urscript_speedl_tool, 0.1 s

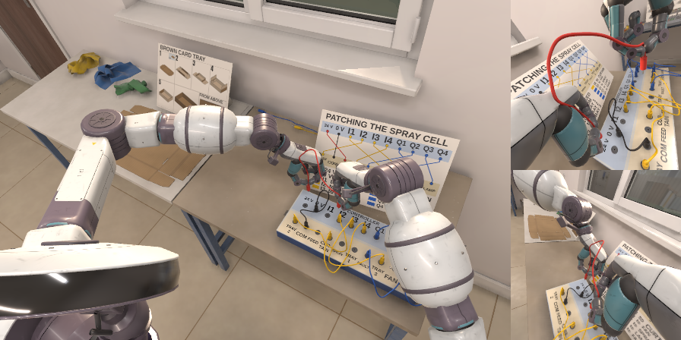R 122 838 532, -23 97 -6, -16 2 99, 0, tips 24 45 134, 28 66 136, 9 55 79. L 46 943 669, 2 98 -22, -98 -3 -21, 0, tips 24 -45 134, 28 -65 136, 9 -56 79. Base. Camera 1084, -11 78 62, 99 14 0

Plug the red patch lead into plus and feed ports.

speedl(in_tool([-0.021, 0.032, 0.200, 0.01, -0.04, -0.11]), a=5) # right
rq_move(255) # right
set_thumb([0.000, 0.000, 0.000]) # right
set_index([0.000, 0.000, 0.000]) # right
set_middle([0.000, 0.000, 0.000]) # right
speedl(in_tool([0.024, 0.037, 0.082, 0.02, 0.00, 0.02]), a=5) # left
rq_move(255) # left
set_thumb([0.000, 0.000, 0.000]) # left
set_index([0.000, 0.000, 0.000]) # left
set_middle([0.000, 0.000, 0.000]) # left
set_base([0.000, 0.000, 0.00])
